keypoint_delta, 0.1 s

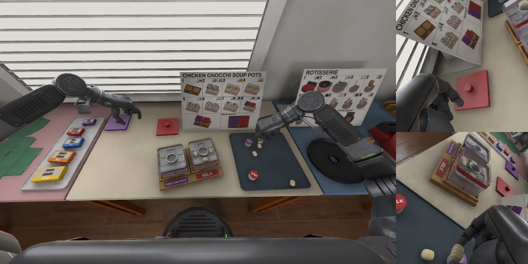R 282 487 336, 0 100 1, -100 0 -5, 11, tips 15 29 124, 15 66 125, 6 44 66, -10 42 59, -22 40 53. L -294 426 402, 0 100 1, -86 1 -51, 33, tips 15 -13 124, 15 -80 125, 6 -43 74, -10 -41 66, -21 -39 60. Base. Head -1 50. Camera 588, 0 79 62, 100 0 0

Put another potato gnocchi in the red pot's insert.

R444490497487500500510500499t501506499i501496499m500500500r500499501l501500501 L500500500496500497504499502t500500500i500499500m500499499r500500500l500500500 B500500500
